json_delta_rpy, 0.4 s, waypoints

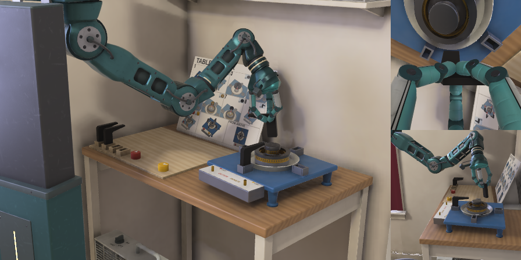R 560 -294 191, 19 -6 -98, 30 96 0, 9, tips 0 -9 149, 7 4 151, -19 11 153. Base. Camera -923 -949 646, 81 50 -29, 52 -85 0

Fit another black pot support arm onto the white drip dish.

{"arm": {"position": {"x": -51.1, "y": -108.5, "z": -9.4}, "rotation": {"roll": 1.7, "pitch": 6.2, "yaw": -24.8}, "grip": 0.00, "thumb": {"thumb_x": 0.0, "thumb_y": 3.8, "thumb_z": -2.0}, "index": {"index_x": -9.1, "index_y": -5.3, "index_z": -5.6}, "middle": {"middle_x": 13.6, "middle_y": -7.8, "middle_z": -6.8}}, "base": {"forward": -0.1, "left": 0.0, "turn_left": 0.0}}
